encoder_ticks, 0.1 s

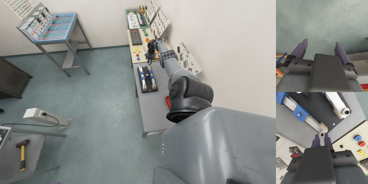R joints 16 62 54 17 -57 -71 -93, 219 -849 963, 0 0 -100, 97 -25 0, 19. L joints 29 -2 14 75 -32 -106 20, 579 275 968, 0 0 -100, 0 -100 0, 94. Torso joints 557. Base. Head -77 60. Camera 175 -65 1673, 11 -49 -87, -98 -22 0
2230,2759,2664,2242,1397,1239,987,19,2381,2025,2202,2907,1689,842,2272,94,557,0,0,2048,1168,2733

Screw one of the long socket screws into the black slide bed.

2231,2755,2661,2238,1413,1245,974,19,2381,2025,2202,2907,1688,842,2272,94,557,0,0,2048,1169,2733
